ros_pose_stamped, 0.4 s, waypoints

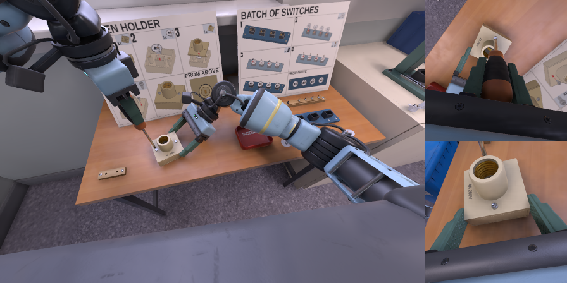R 493 71 27, -31 76 -57, 93 38 0, 86. L 469 138 190, 0 -1 -100, 80 60 -1, 29. Camera 224 -9 426, 54 -7 -84, -13 -99 0
right_pose: {position: {x: 0.4927, y: 0.0713, z: 0.0269}, orientation: {x: -0.495, y: -0.736, z: -0.258, w: 0.383}}
right_gripper: {position: 0.0856}
left_pose: {position: {x: 0.4687, y: 0.1378, z: 0.1903}, orientation: {x: -0.446, y: -0.895, z: 0.003, w: 0.000}}
left_gripper: {position: 0.0289}

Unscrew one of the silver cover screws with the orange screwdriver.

right_pose: {position: {x: 0.4926, y: 0.0711, z: 0.0270}, orientation: {x: -0.495, y: -0.736, z: -0.258, w: 0.382}}
right_gripper: {position: 0.0773}
left_pose: {position: {x: 0.4697, y: 0.1386, z: 0.1833}, orientation: {x: -0.446, y: -0.895, z: 0.003, w: 0.000}}
left_gripper: {position: 0.0003}
